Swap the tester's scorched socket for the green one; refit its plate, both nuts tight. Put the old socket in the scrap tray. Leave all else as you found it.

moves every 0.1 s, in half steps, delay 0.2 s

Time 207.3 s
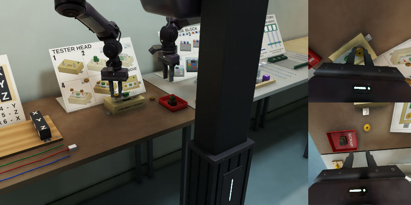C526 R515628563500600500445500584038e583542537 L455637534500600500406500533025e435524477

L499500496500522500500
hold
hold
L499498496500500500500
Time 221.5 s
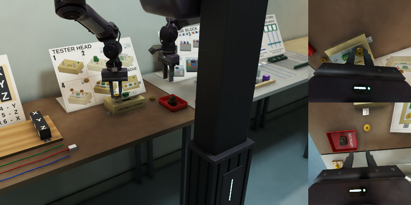C526 R515628563500600500445500584038e583542537 L455638534500600500401500513025e435526476

L499498496500562500500
L499498496500520500500
hold
L499498496500500500500
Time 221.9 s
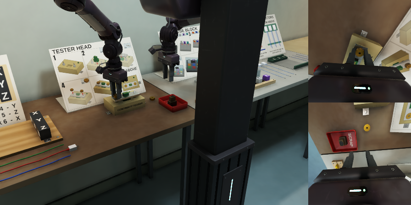C526 R515628563500600500445500584038e583542537 L455638534500600500425500566025e435522478

L499498496500500500510
L499498496500498500508
L499498496500496500500
L499498496500492500500
L500498498500480500500
L500498498500446500500
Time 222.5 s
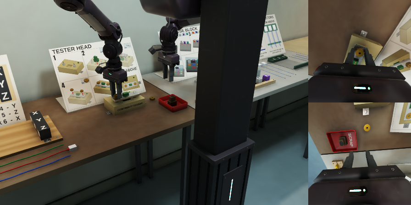C526 R515628563500600500445500584038e583542537 L455638534500600500424500565035e435522478

L501498498500410500500
L499498496500394500500
L499500496500390500500
L499500496500390500500
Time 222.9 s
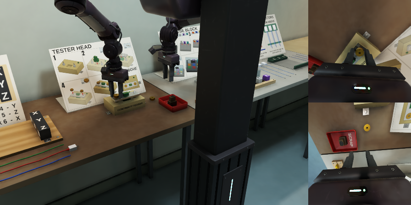C526 R515628563500600500445500584038e583542537 L455638534500600500402500521033e435527475

L499498496500392500500
L499498496500392500500
L501498498500390502500
L501498498500390502500
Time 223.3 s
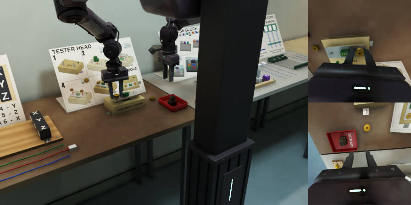C526 R515628563500600500445500584038e583542537 L455638534501600500419500442033e435533471

L501498498500392500500
L499500496500392500500
L501500498500392500500
L501498498500390500500
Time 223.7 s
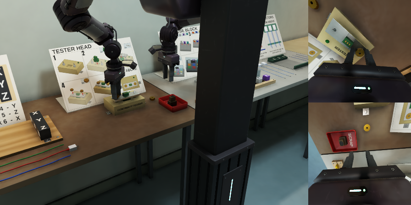C526 R515628563500600500445500584038e583542537 L455638534500600500489500401033e438538467

L500498498500390500500
L499498496500392500500
L501498496500392500500
L501498498500392500500
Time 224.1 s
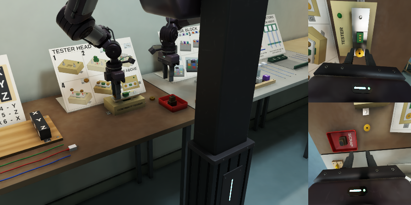C526 R515628563500600500445500584038e583542537 L455638534500600500567500425033e441544463

L500500498500390500500e520516489
L500500498500390502500
L500498498500392502500
L501498496502392500500
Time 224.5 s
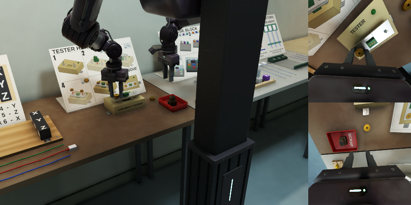C526 R515628563500600500445500584038e583542537 L455638534500600500600500500033e446548459

L501498496502392500500
L501498498500392500500
L500498498500392500500
L500498498500392500500
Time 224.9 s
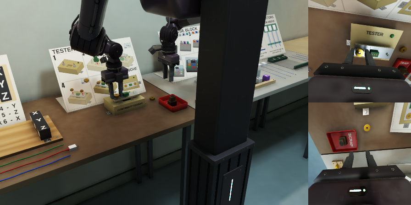C526 R515628563500600500445500584038e583542537 L455638534500600500568500573033e453554454

L500498498500398502500
L501498498500438502500
L499500496500480500500
hold
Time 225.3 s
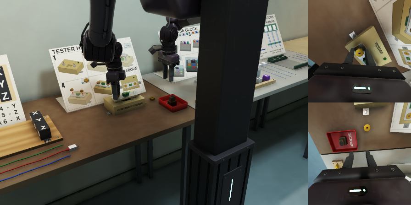C526 R515628563500600500445500584038e583542537 L455638534500600500497500600033e460558450

hold
hold
hold
L501498498502502501482
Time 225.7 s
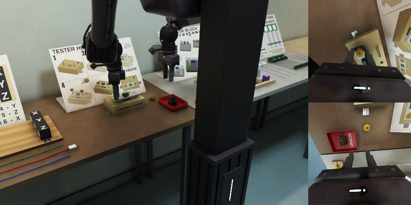C526 R515628563500600500445500584038e583542537 L455638534501600499494501600033e460558450

L501498498500504502500
L500498498500508500500
L500498498500520500500e487492514
L499498496500554500500
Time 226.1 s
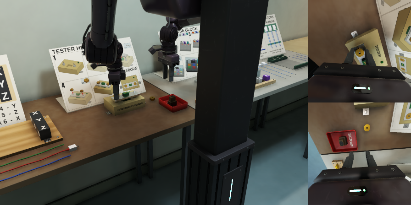C526 R515628563500600500445500584038e583542537 L455638534500600500496500600033e460558450

L500498498500590498500
L500498498500606498500
L500498498502610500500e458472531
L500498500502610500500
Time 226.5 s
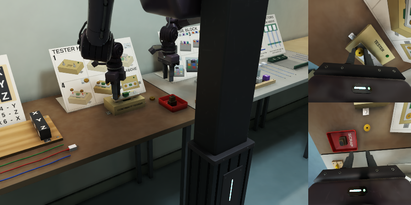C526 R515628563500600500445500584038e583542537 L455638534500600500544500590025e454555453

L500498500500610500500
L500498500500610500500
L500498500500610500500
L500498500500610500500
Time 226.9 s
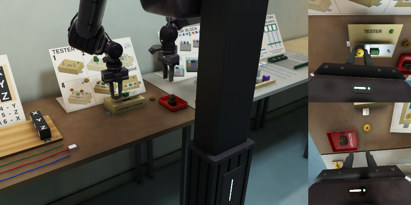C526 R515628563500600500445500584038e583542537 L455638534500600500596500527025e446549459

L502498500500610500500
L502498500500610500500
L502498500500610500500
L502498500500610498500
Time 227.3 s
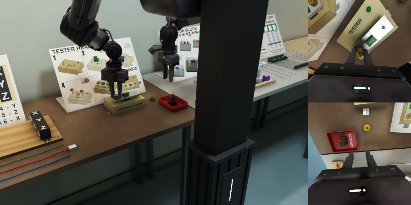C526 R515628563500600500445500584038e583542537 L455638534500600500585500447025e441544463

L502498500500612498500
L504498499500610500500
L504498499500610500500
L504498499500610500500
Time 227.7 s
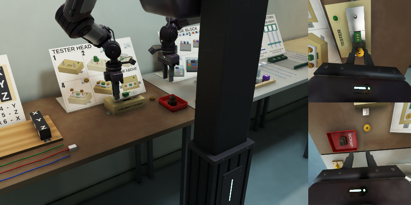C526 R515628563500600500445500584038e583542537 L455638534500600500517500401025e438538467

L503498497500610500500
L503498497500610500500
L503498497500610500500
L500498500500610500500
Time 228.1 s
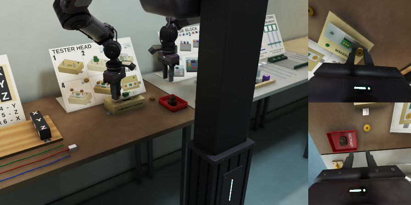C526 R515628563500600500445500584038e583542537 L455638534500600500439500421025e436533471

L500496500500606498500
L501498498500486500500
L501498496
hold
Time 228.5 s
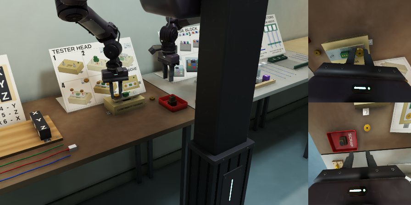C526 R515628563500600500445500584038e583542537 L455638534500600500402500478025e436530473

hold
hold
L501498496500528500500
L501498496500556500500
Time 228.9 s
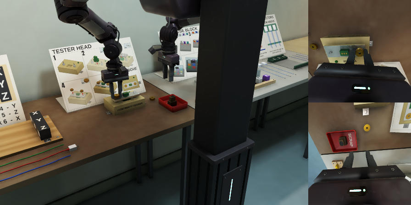C526 R515628563500600500445500584038e583542537 L455638534499600500410499456024e436531473

L501498496500570500500
L500498498500570500500
L500498498500570500500
L501498498500570500500
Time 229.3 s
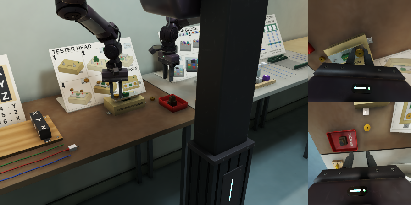C526 R515628563500600500445500584038e583542537 L455638534500600500400500500025e435528475

L501498496500572500500
L501498498500566500500
L501498496500540500500
L501498496500514500500
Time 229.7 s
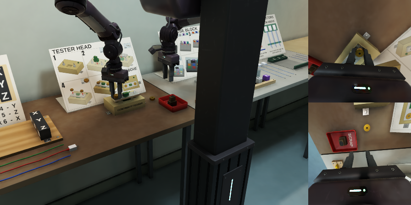C526 R515628563500600500445500584038e583542537 L455638534499600500413500549025e435524478

hold
hold
L501498496500504500514
hold
hold
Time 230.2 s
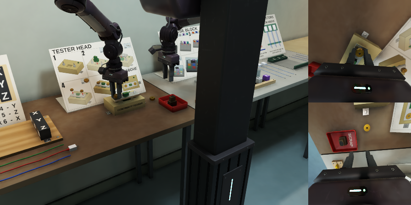C526 R515628563500600500445500584038e583542537 L455638534499600500416500554024e435524478

hold
hold
hold
R495500497500490500500 L498486499500500500500
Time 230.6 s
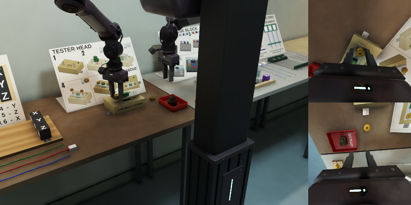C526 R515628563500600500445500584038e583542537 L455638534499600500416500555038e435523478

R487502497500470500500 L498468499
R478504495500450500500 L489458488500486500500
R469506493500430500500 L474462471500460500500
R463508493502420500500 L460474457500436500500
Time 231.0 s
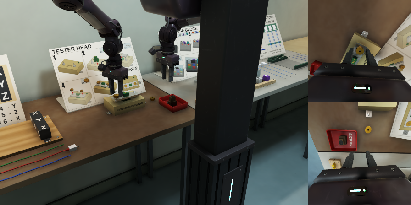C526 R513629563500600500429500570038e581541538 L455632534499600500414500551038e431521477

R463508493502416500500 L452488448500422498500
R465508492500416500500 L448496443500416498500
R467508494500416500500 L446498443500414500500
R468510496500416502500 L449498445500414500500
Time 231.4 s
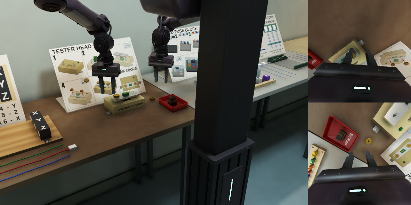C526 R505632562501600500401501514038e573539541 L445629523500600500400500498038e420522464

R472512497500416502500 L449498445500414500500
R474520494500424500500 L449498445500414500500
R474530494500438500500 L449496447500414500500
R481538497500458502500 L455496452500424500500
